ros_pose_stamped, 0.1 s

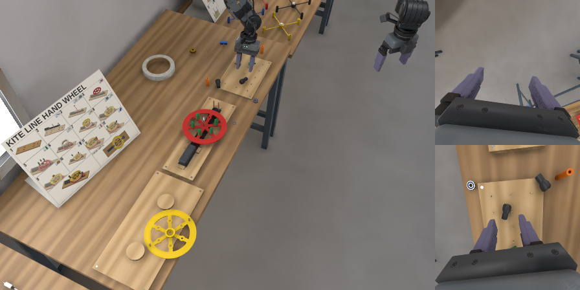R 78 -395 883, 18 -15 -97, -63 -78 0, 45. L 463 -18 1117, 0 0 -100, 0 100 0, 94. Base. Camera 1260 -938 2097, -55 20 -81, 34 94 0
right_pose: {position: {x: 0.0781, y: -0.3945, z: 0.8825}, orientation: {x: 0.937, y: -0.330, z: 0.110, w: 0.039}}
right_gripper: {position: 0.0453}
left_pose: {position: {x: 0.4626, y: -0.0183, z: 1.1174}, orientation: {x: 0.000, y: -1.000, z: 0.000, w: 0.000}}
left_gripper: {position: 0.0940}
base: {forward: 0.0000, left: 0.0000, turn_left: 0.000}

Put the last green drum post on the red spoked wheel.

right_pose: {position: {x: 0.0434, y: -0.3625, z: 0.8758}, orientation: {x: 0.967, y: -0.246, z: 0.061, w: 0.019}}
left_pose: {position: {x: 0.4624, y: -0.0182, z: 1.1173}, orientation: {x: 0.000, y: -1.000, z: 0.000, w: 0.000}}
base: {forward: 0.0001, left: 0.0001, turn_left: 0.000}
